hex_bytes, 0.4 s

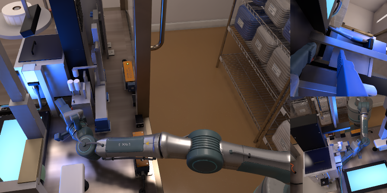R -329 755 668, -59 -2 80, 0 -100 -3, 62. Camera 848, 0 73 68, 100 0 0

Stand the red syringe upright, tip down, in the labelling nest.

7B27F684D80377880E504
